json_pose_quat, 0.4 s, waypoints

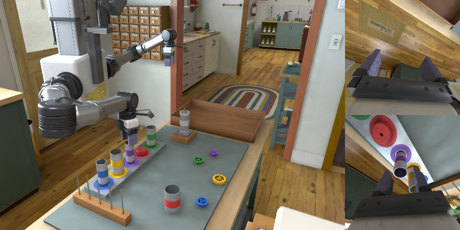R 343 -230 971, 0 0 -100, 74 -67 1, 50. L 345 517 1136, 0 0 -100, 0 -100 0, 94. Base. Camera 729 -1152 1513, -19 90 -40, 98 21 0
{"right": {"position": [0.343, -0.230, 0.971], "rotation": [0.003, 0.915, 0.403, 0.001], "gripper": 0.050}, "left": {"position": [0.345, 0.517, 1.136], "rotation": [0.000, 1.000, 0.000, 0.000], "gripper": 0.094}, "base": [0.000, 0.000, 0.000]}

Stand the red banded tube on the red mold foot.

{"right": {"position": [0.401, -0.284, 1.008], "rotation": [0.003, 0.915, 0.403, 0.002], "gripper": 0.064}, "left": {"position": [0.345, 0.517, 1.135]}}
